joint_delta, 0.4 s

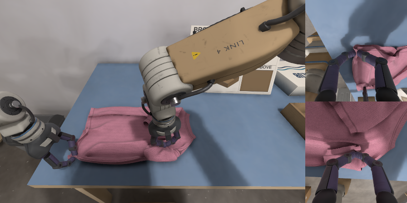R joints 123 -12 -115 98 -63 25 -84, 332 -46 821, 2 -13 -99, 20 -97 13, 0, tips 0 -7 144, 0 3 143. L joints 117 58 -112 137 -66 9 -12, 291 260 814, 0 -24 -97, 100 -1 1, 0, tips 0 9 143, 0 -7 143. Torso joints 374. Base. Head 0 45. Camera 116 2 1245, 70 0 -71, 0 -100 0

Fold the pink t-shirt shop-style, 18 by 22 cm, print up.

Rt500526483i500467475 L496496500493501499497500t500475485i500535476 B500500500
